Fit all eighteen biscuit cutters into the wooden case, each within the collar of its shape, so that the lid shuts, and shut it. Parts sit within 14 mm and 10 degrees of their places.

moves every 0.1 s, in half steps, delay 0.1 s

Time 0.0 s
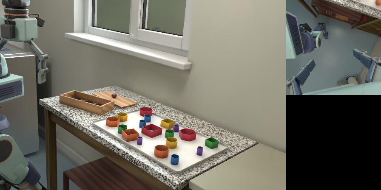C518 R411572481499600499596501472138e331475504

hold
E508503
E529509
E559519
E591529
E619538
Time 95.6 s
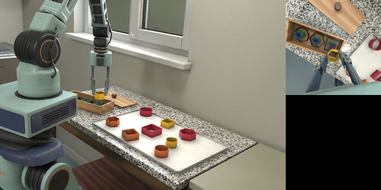C518 R456616608500600499600500505043e447481550

R431510560501510502500
R449516545500506500500
R475520529
R491518518
R499512508
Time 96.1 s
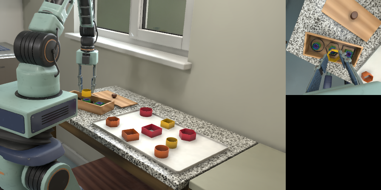C518 R441620622500600499600500498043e440487561

R501506502
hold
hold
hold
R500510500
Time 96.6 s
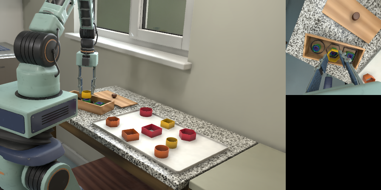C518 R441621623500600500600500498043e440488562

R500522503
R500532503
R501536502
R500536500
R500530500
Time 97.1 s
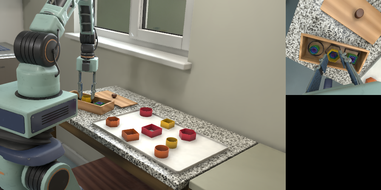C518 R441629624500600499600500498043e441492566

R500518500
hold
hold
R500502500500500500510
R500502500500500500505
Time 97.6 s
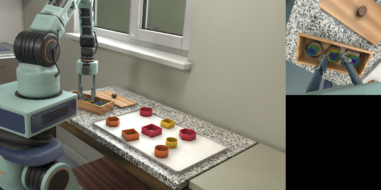C518 R441632624500600500600500498044e441494568

hold
hold
R500486500
R500464500
R515450493500496500500
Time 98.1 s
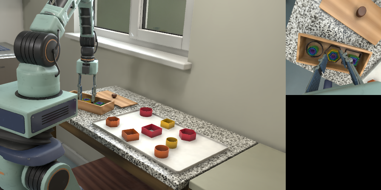C518 R441630624500600500600500498048e441493567

R540452477500486500500
R566466463500480500506
R581482456500478500500
R587494454500480500500e556490461
R588500453500480500500e559496461
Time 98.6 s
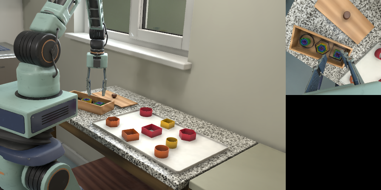C518 R455621615501600500599499513054e447486557

R590500451500478500500e552498462
R587500451500478500500e546498462
R588500453500480500500e545500463
R588500453500480500500
R588500453500478500500
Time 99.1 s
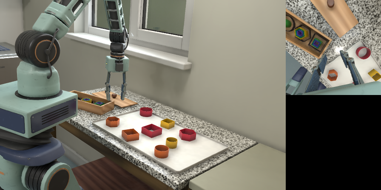C518 R479621602500600500595500532054e461485546

R588500453500478500500
R587500454500480500500
R585500452499480498500
R588500453499478498500
R588500453500478500500
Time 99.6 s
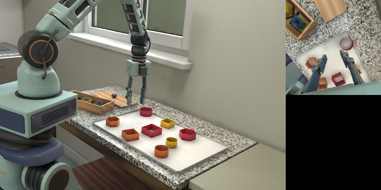C518 R503621589500600500586500551054e473487535

R588500453500480500500
R587500451500480497500
R587506454500478497500
R583514456500478500500
R570522462500482500500
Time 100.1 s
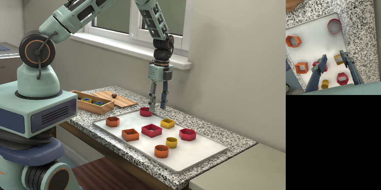C518 R529622574499600500573501569054e486495523

R551528471502486499500
R530524483500490497500
R512514495
R501506502
R500502503500500500500
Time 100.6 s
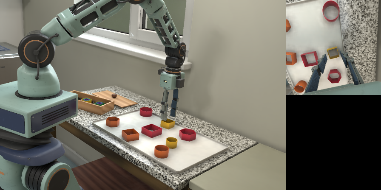C518 R537627570500600500567500574054e491500521

hold
hold
hold
R497510500
R496522498
R499526498
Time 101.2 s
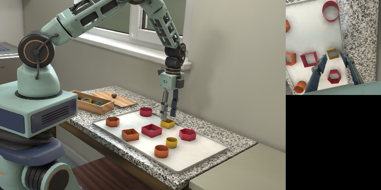C518 R536628570500600500567500574054e491500521

R500524500
R500514500
hold
hold
R500500500500498500486
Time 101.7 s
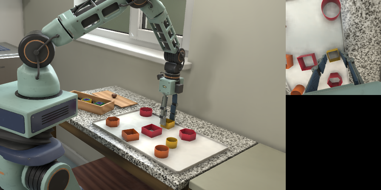C518 R536633570500600500567500574054e493503522

R500500500
R500500500500500500500
hold
R500496500500500500495
R500476500
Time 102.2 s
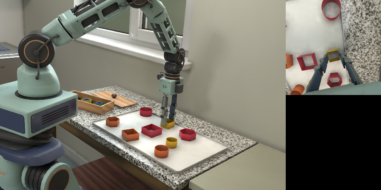C518 R536632570500600500566500575043e493503522

R497452500
R485434507500498500500
R467432517500496500500
R445450531500494500500
R424474540498494501500
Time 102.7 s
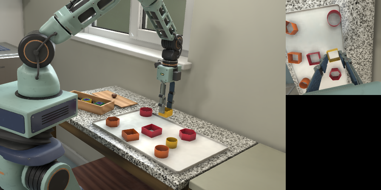C518 R532618573501600500565499576043e487494520

R415492545498494501500
R415498545500494500500
R414500543500494500500e475486523
R412500545e476488525
R415500545500494503500e473490530
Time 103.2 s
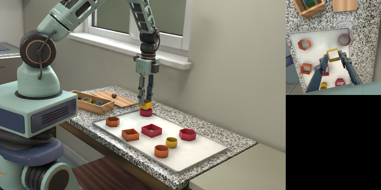C518 R508616585501600500561500579043e478487527

R415500545500494503500e470490533
R415500545500494500500e472492532
R415500545500494500500e470494533
R415500545501494502500e471496534
R413500546501494502500e471498534
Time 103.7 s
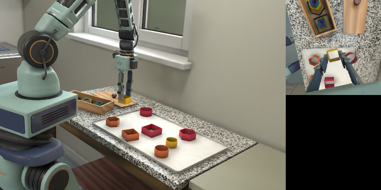C518 R483616599500600500556500583043e468484538

R414502543
R414504543500496500500
R420506541500494500500
R430512538
R452518527
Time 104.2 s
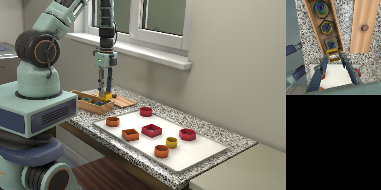C518 R461618610501600500552500585043e460485548

R476520518
R491516508
R497508503
hold
R500502500
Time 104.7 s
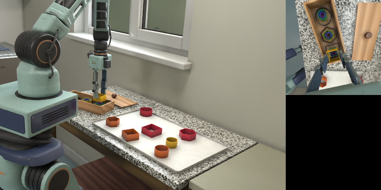C518 R457621613500600500552500585043e459488552

hold
hold
R500510500
R500522500
R500532500500498500500
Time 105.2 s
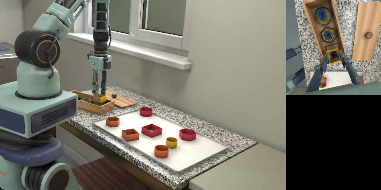C518 R457623613500600500552500585043e459488552

R501536502
R500536500500500500500
R500530500
R500518500
hold
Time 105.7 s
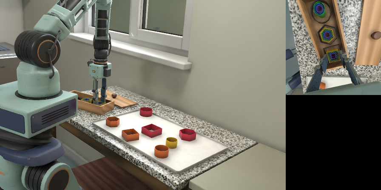C518 R457632613500600500552500585043e461493557

hold
R500504500500500500510
R500504500500500500505
hold
R500498500
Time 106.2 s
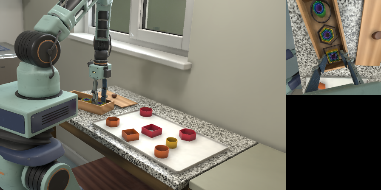C518 R457632613500600500552500585050e461494557

hold
hold
R500486500
R500464500
R513450487500504500500
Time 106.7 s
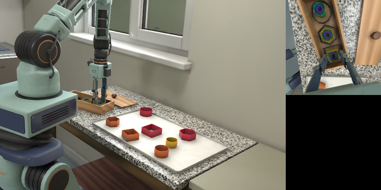C518 R457630613500600500552500586048e461493557

R530452464500510500500
R552466444500514500507
R565484428500514500500
R571496420498514501500
R573498419498514501500
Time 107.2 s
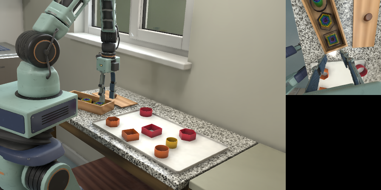C518 R469621599500600501560499580055e462484544

R574500420500514500500
R574500417499516498500
R574500417499516498500
R573500419500514500500
R574502417498514501500
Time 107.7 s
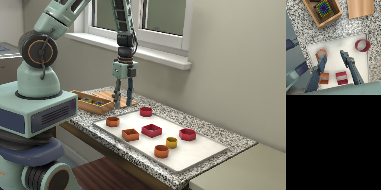C518 R489621577500600501571499570055e467480529

R573500419497516500500
R574500420499516498500
R573500419499514498500
R574500417500514500500e525508445
R574500420500516500500
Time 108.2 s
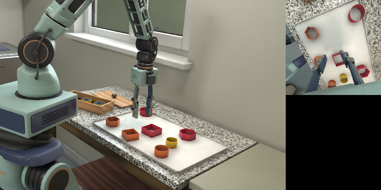C518 R509621554500600500580500560055e473480516

R574500417500516500500
R574500420499514498500
R571506423499514498500
R565514428499514498500
R554520440500514500500
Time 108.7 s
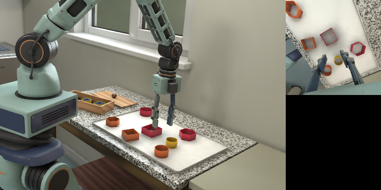C518 R529622532500600500588500548055e480484502

R539526457500512500500
R524524475499508498500
R509514492
R501506502
hold
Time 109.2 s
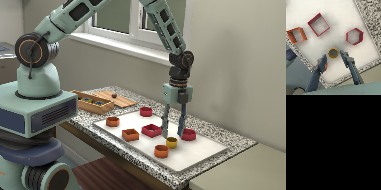C518 R536627524500600500591500541055e485490498

hold
hold
R500510500
R497522500
R497528500
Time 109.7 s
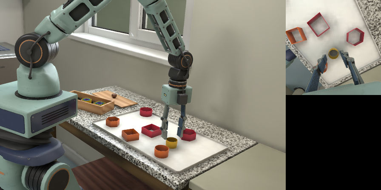C518 R536629524500600500591500541055e486490499

R500522500
R500512500
R500504500
hold
hold
R500500500500500500485
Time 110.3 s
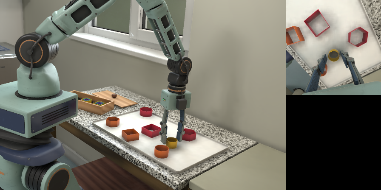C518 R536633524500600500591500541055e488493499

hold
hold
hold
R500500500500500500495
hold
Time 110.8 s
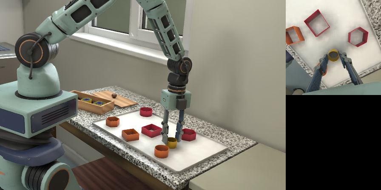C518 R536633524500600500591500541043e488493499

R500488500500500500495
R500464500
R494442505
R483430517
R461440535500502500500
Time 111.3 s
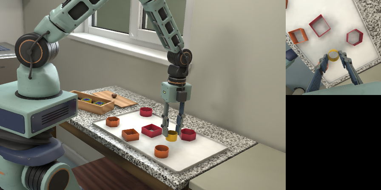C518 R535623525500600500591500541043e484488498

R441462557
R426484570498502501500
R421496574
R421500574501502502500
R422500573501502502500
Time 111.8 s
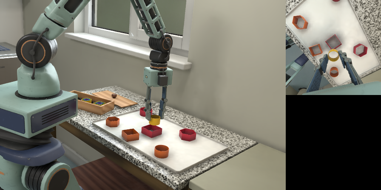C518 R517616542501600499592500540043e473479507

R422500575501502502500
R422500575
R424500574500502500500
R421500574
R422500573501502502500
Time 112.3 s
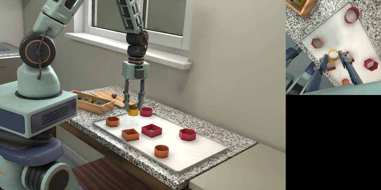C518 R496616562501600500593499538043e465475519

R421500574501502502500
R424500574501502502500
R422500575e482506544
R421500574500502500500e482508544
R421500574500502500500e477510545
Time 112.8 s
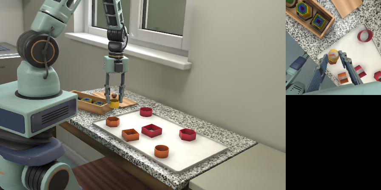C518 R475616583500600500593500536043e458475531

R422500575501502502500
R422500575501502502500
R422500573
R422500573501502502500
R421500574
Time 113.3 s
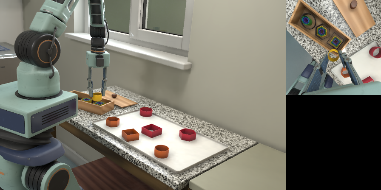C518 R453616603500600500594500534043e451479545

R421500577501502502500
R424500574500502500500
R424500574
R427504569503502500500
R433510564
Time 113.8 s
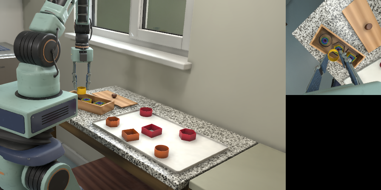C518 R432616624500600499595500533043e442486559

R450516549
R473520533
R492518515
R498512507
R500506503500500500500
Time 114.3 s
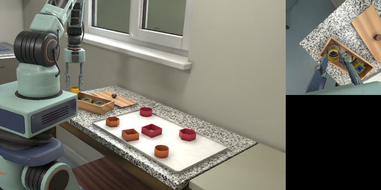C518 R423621633500600500595500532043e437493568

hold
hold
R500510500
R500522503
R500532503
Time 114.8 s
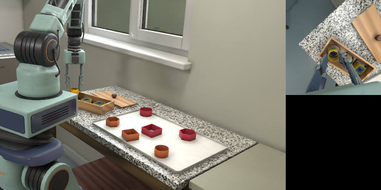C518 R423623634500600500595500532043e437495570

R501538502
R500536500
R500530500
R500518500
hold
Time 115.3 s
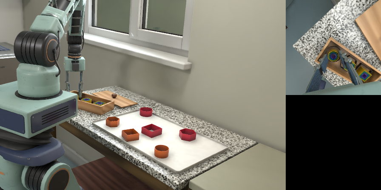C518 R423632634500600500595500532043e437499573

hold
R500502500500500500510
R500502500500500500504
hold
hold
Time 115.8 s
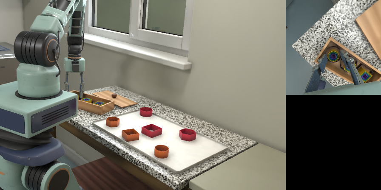C518 R423632634500600500595500532048e437500573

R500494500
R500474500
R503454495500502500500
R519452473500508500500
R538460452500514500515
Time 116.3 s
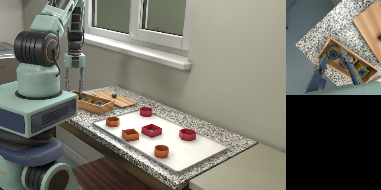C518 R424625633500600500595500531048e437496571

R554476437500518500500
R558490429498518501500
R561498426498518501500
R561500426500518500500
R562500425499518498500
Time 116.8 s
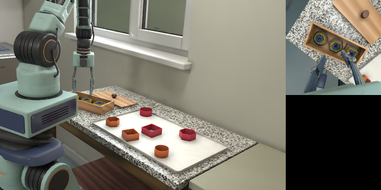C518 R440621613500600501599500513063e443483555

R561500426497518500500
R559500427497518500500
R561500426499518498500
R561500426500516500500
R561502426500516500500
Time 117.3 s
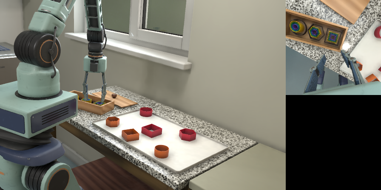C518 R455621594500600500600500498063e447478546

R561502426497518500500
R561502426497518500500
R559510427500518500500
R557518431500518500500e533502470
R543524446499514498500e533508486
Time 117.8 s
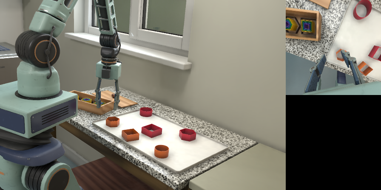C518 R471622574499600501598501481063e453475536

R529526466499510498500e524512501
R514522483499506498500
R506512495
hold
R500500503
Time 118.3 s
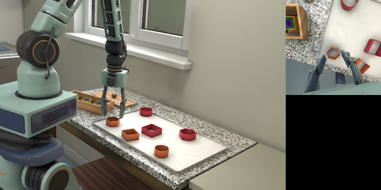C518 R477627567500600500597500475063e459477534

hold
hold
R501512502500502500500
R501522504
R501524504
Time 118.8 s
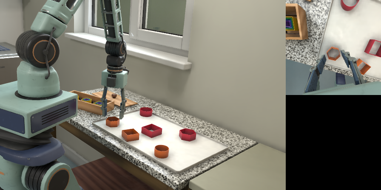C518 R477629568500600500596500474063e459478535

R500518503
R500510500
hold
hold
hold
R500500500500500500485
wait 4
